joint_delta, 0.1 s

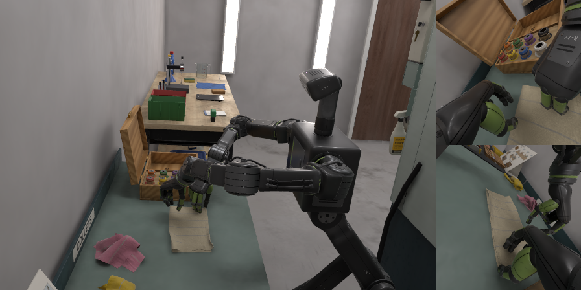R joints 77 50 -92 119 -118 44 -159, 429 -82 17, 4 5 -100, 57 82 7, 34, tips 15 18 125, 24 68 125, 6 67 126, -10 41 66, -21 39 60. L joints 100 22 -110 92 -103 40 -145, 533 -15 62, 1 0 -100, -71 70 -1, 32, tips 15 -23 124, 24 -70 126, 7 -70 125, -10 -40 66, -21 -40 60. Torso joints 398. Base. Camera 484 1286 792, -7 -93 -35, -100 5 7

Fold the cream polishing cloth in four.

R492495499495489492504493t500501500i500495500m500494500r500500500l500500500 L500500500499501500499500t500500500i500500500m500500500r500500500l500500500 B500500500
